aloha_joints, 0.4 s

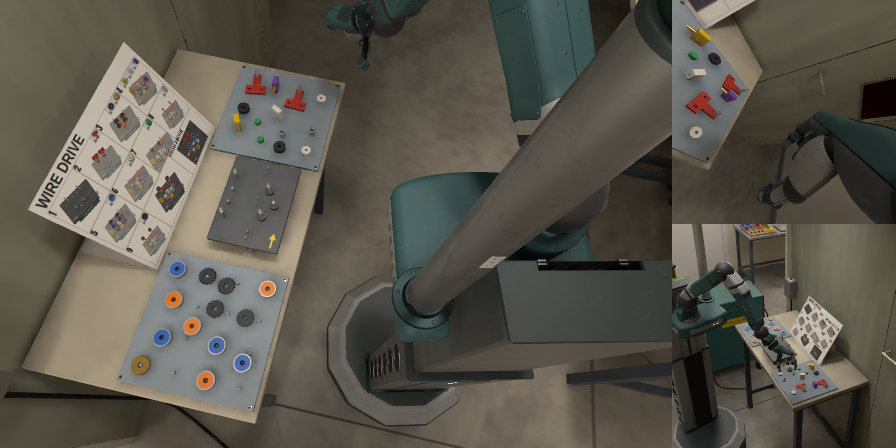R joints -25 44 110 -23 -41, 617 250 1085, 46 -22 -86, 54 84 7, 45, tips 15 6 124, 16 88 125, 6 44 74. Torso joints 859. Base. Camera -196 330 1827, 39 -5 -92, -2 -100 5
[-0.440, 0.759, 1.912, -0.397, -0.721, 0.47, 0.015, 0.006, 0.124, 0.016, 0.088, 0.125, 0.006, 0.044, 0.074, 0.859, 0.000, 0.000, 0.000]

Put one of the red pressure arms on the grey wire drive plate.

[-0.592, 0.736, 1.853, -0.296, -0.784, 0.47, 0.015, 0.005, 0.124, 0.016, 0.088, 0.125, 0.006, 0.044, 0.074, 0.859, 0.000, 0.000, 0.000]
